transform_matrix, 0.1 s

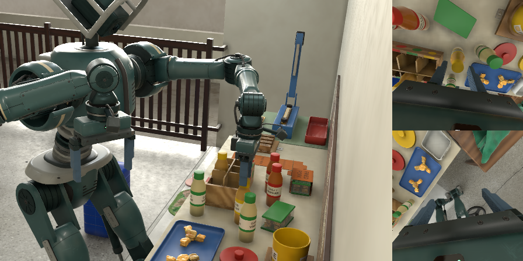R 359 -311 259, -1 -1 -100, -35 -94 1, 110. L 518 74 142, 0 0 -100, 27 -96 0, 48. Base. Camera 1011 -1000 703, -49 80 -35, 84 54 5
right matrix: 0.937 -0.348 -0.006 0.359 -0.348 -0.937 -0.008 -0.311 -0.003 0.009 -1.000 0.259; gripper: 0.110
left matrix: 0.962 0.272 -0.002 0.518 0.272 -0.962 0.005 0.074 -0.001 -0.005 -1.000 0.142; gripper: 0.048
base: 0.000 0.000 0.000

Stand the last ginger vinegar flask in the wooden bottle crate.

right matrix: 0.937 -0.348 -0.006 0.359 -0.348 -0.937 -0.008 -0.311 -0.002 0.009 -1.000 0.259
left matrix: 0.962 0.271 0.002 0.518 0.271 -0.962 0.005 0.074 0.004 -0.004 -1.000 0.132; gripper: 0.023
